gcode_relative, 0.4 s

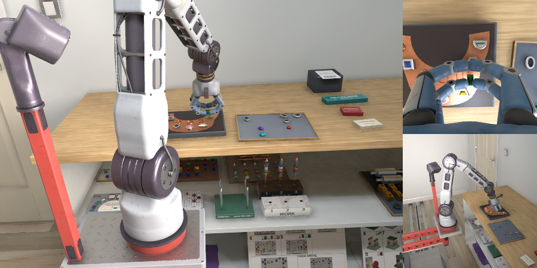R 753 -153 56, 34 0 -94, 0 -100 0, 0, tips 18 -8 130, 18 5 130, -18 12 131, -18 -11 131. Base. Camera -352 -149 518, 89 2 -45, -1 -100 -5

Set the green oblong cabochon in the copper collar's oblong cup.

G91 G1 X4.7 Y20.6 Z-17.8 A0.0 B0.0 C0.0 S0.2
M100 (index) 0.0 1.7 -0.3
